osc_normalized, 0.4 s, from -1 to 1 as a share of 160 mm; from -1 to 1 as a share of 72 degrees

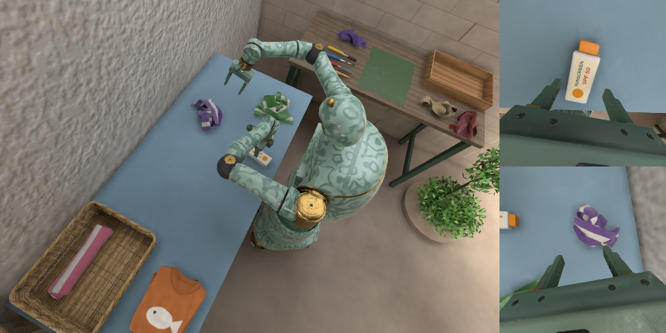R 601 -242 220, 23 37 -90, 97 0 25, 72. L 344 -70 83, 0 1 -100, -20 -98 -1, 78. Base. Camera 251 560 1148, 9 -43 -90, -90 -43 12

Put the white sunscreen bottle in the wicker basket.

[0.000, 0.000, 0.000, 0.000, 0.000, 0.000, -0.32, -0.005, 0.002, -0.087, 0.000, 0.000, 0.000, -0.43, 0.000, 0.000, 0.000]
